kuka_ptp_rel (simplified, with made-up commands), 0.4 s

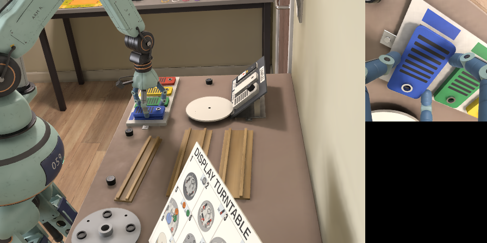R joints -44 41 112 -9 24 -37, 312 324 43, -1 0 -100, 1 100 0, 72, tips 0 -47 146, 36 22 147, -37 22 146. Torso joints 309. Base. Camera 659 -982 803, -15 84 -53, 99 12 -10

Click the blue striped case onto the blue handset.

PTP_REL {A1 0.07, A2 1.64, A3 -0.46, A4 -0.42, A5 -1.17, A6 0.39}
GRIP(57.0)
